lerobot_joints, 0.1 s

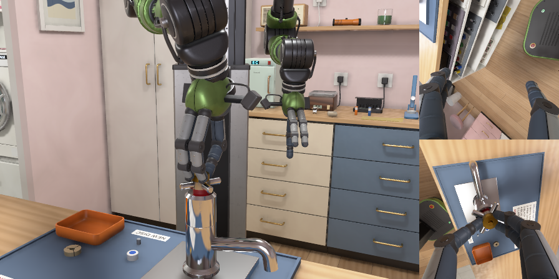R joints -20 47 39 21 -105 50, 663 8 186, 19 -10 -98, 87 -45 21, 17, tips 0 -18 145, 12 16 147, -12 17 147. L joints 0 -39 129 0 -104 0, 254 221 122, 44 0 -90, -90 0 -44, 126, tips 0 75 145, 12 -74 147, -12 -74 147. Torso joints 817. Base. Camera 1268 41 375, -97 -3 -22, -3 100 0
{"right_j1.pos": -20.1, "right_j2.pos": 47.1, "right_j3.pos": 39.0, "right_j4.pos": 20.7, "right_j5.pos": -104.7, "right_j6.pos": 49.8, "right_grip.pos": 13, "right_thumb_x.pos": 0.0, "right_thumb_y.pos": -17.8, "right_thumb_z.pos": 144.8, "right_index_x.pos": 11.5, "right_index_y.pos": 15.7, "right_index_z.pos": 146.7, "right_middle_x.pos": -11.5, "right_middle_y.pos": 16.7, "right_middle_z.pos": 146.9, "left_j1.pos": -0.1, "left_j2.pos": -38.7, "left_j3.pos": 128.6, "left_j4.pos": 0.1, "left_j5.pos": -103.7, "left_j6.pos": 0.1, "left_grip.pos": 100, "left_thumb_x.pos": 0.0, "left_thumb_y.pos": 75.2, "left_thumb_z.pos": 145.4, "left_index_x.pos": 11.5, "left_index_y.pos": -74.1, "left_index_z.pos": 146.5, "left_middle_x.pos": -11.5, "left_middle_y.pos": -74.1, "left_middle_z.pos": 146.5, "t1.pos": 816.8, "forward.pos": 0.0, "left.pos": 0.0, "turn_left.pos": 0.0}

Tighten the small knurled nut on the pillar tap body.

{"right_j1.pos": -19.4, "right_j2.pos": 43.5, "right_j3.pos": 45.7, "right_j4.pos": 28.0, "right_j5.pos": -91.9, "right_j6.pos": 84.3, "right_grip.pos": 2, "right_thumb_x.pos": 0.0, "right_thumb_y.pos": -4.1, "right_thumb_z.pos": 139.8, "right_index_x.pos": 11.5, "right_index_y.pos": 6.4, "right_index_z.pos": 143.3, "right_middle_x.pos": -11.5, "right_middle_y.pos": 5.1, "right_middle_z.pos": 142.8, "left_j1.pos": -0.2, "left_j2.pos": -38.8, "left_j3.pos": 128.6, "left_j4.pos": 0.1, "left_j5.pos": -103.6, "left_j6.pos": 0.2, "left_grip.pos": 100, "left_thumb_x.pos": 0.0, "left_thumb_y.pos": 75.2, "left_thumb_z.pos": 145.4, "left_index_x.pos": 11.5, "left_index_y.pos": -74.1, "left_index_z.pos": 146.5, "left_middle_x.pos": -11.5, "left_middle_y.pos": -74.1, "left_middle_z.pos": 146.5, "t1.pos": 816.9, "forward.pos": 0.0, "left.pos": 0.0, "turn_left.pos": 0.0}
